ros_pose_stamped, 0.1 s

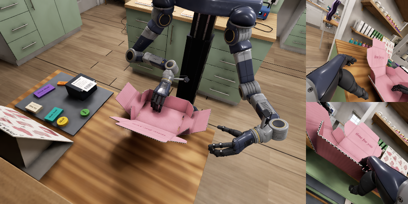R 444 -27 859, 46 3 -89, 89 6 46, 58, tips 15 10 124, 21 83 125, 4 84 125, -13 84 122, -27 86 110. L 569 276 960, -7 -91 -41, -99 10 -3, 96, tips 15 12 123, 21 -106 124, 4 -106 125, -12 -107 122, -28 -105 102. Base. Camera 1065 196 1609, -62 -27 -73, -44 90 4
right_pose: {position: {x: 0.4443, y: -0.0267, z: 0.8594}, orientation: {x: 0.662, y: 0.711, z: 0.172, w: 0.162}}
right_gripper: {position: 0.0580}
right_thumb: {thumb_x: 0.0154, thumb_y: 0.0103, thumb_z: 0.1244}
right_index: {index_x: 0.0206, index_y: 0.0831, index_z: 0.1254}
right_middle: {middle_x: 0.0041, middle_y: 0.0836, middle_z: 0.1253}
right_ring: {ring_x: -0.0127, ring_y: 0.0836, ring_z: 0.1215}
right_little: {little_x: -0.0273, little_y: 0.0858, little_z: 0.1095}
left_pose: {position: {x: 0.5687, y: 0.2762, z: 0.9598}, orientation: {x: 0.558, y: -0.627, z: 0.375, w: 0.394}}
left_gripper: {position: 0.0960}
left_thumb: {thumb_x: 0.0154, thumb_y: 0.0119, thumb_z: 0.1231}
left_index: {index_x: 0.0210, index_y: -0.1062, index_z: 0.1240}
left_middle: {middle_x: 0.0039, middle_y: -0.1065, middle_z: 0.1251}
left_ring: {ring_x: -0.0125, ring_y: -0.1068, ring_z: 0.1218}
left_little: {little_x: -0.0285, little_y: -0.1045, little_z: 0.1022}
base: {forward: 0.0000, left: 0.0000, turn_left: 0.000}

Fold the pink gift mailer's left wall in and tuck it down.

right_pose: {position: {x: 0.4447, y: -0.0271, z: 0.8463}, orientation: {x: 0.666, y: 0.715, z: 0.156, w: 0.146}}
right_gripper: {position: 0.0432}
right_thumb: {thumb_x: 0.0147, thumb_y: 0.0098, thumb_z: 0.1243}
right_index: {index_x: 0.0205, index_y: 0.0830, index_z: 0.1254}
right_middle: {middle_x: 0.0048, middle_y: 0.0749, middle_z: 0.1269}
right_little: {little_x: -0.0272, little_y: 0.0857, little_z: 0.1095}
left_pose: {position: {x: 0.5933, y: 0.2543, z: 0.9361}, orientation: {x: 0.556, y: -0.605, z: 0.421, w: 0.384}}
left_thumb: {thumb_x: 0.0153, thumb_y: 0.0120, thumb_z: 0.1230}
left_index: {index_x: 0.0215, index_y: -0.1065, index_z: 0.1239}
left_middle: {middle_x: 0.0039, middle_y: -0.1066, middle_z: 0.1251}
left_ring: {ring_x: -0.0124, ring_y: -0.1063, ring_z: 0.1220}
left_little: {little_x: -0.0284, little_y: -0.1048, little_z: 0.1023}
base: {forward: 0.0000, left: -0.0001, turn_left: 0.000}
